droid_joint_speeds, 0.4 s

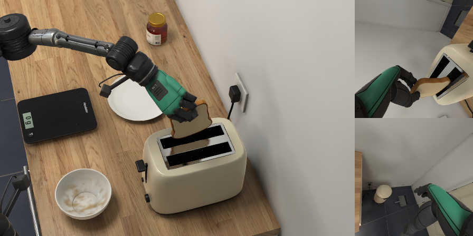R joints 124 18 -102 84 -93 76 -113, 540 12 352, 0 0 -100, 100 0 0, 96, tips 15 -12 123, 21 106 124, 4 106 125, -13 107 122, -28 104 102. L joints 79 79 -60 84 78 -51 -49, 578 543 311, 45 54 -71, -77 63 -1, 8, tips 15 -34 124, 24 -56 125, 6 -56 125, -10 -41 65, -22 -40 59. Torso joints 357. Camera 932 -283 1442, -26 55 -79, 89 46 3

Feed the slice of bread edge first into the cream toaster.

[0.00, 0.00, 0.00, 0.01, 0.00, 0.00, 0.00, 0.00, 0.000, 0.000, 0.000, 0.000, 0.000, 0.000, 0.000, 0.000, 0.000, 0.000, 0.000, 0.000, 0.000, 0.000, 0.000, -0.15, 0.06, -0.06, 0.07, -0.02, 0.20, 0.07, 0.93, 0.000, 0.000, 0.000, 0.000, 0.000, 0.000, 0.000, 0.000, 0.000, 0.000, 0.000, 0.000, 0.000, 0.000, 0.000, 0.000]
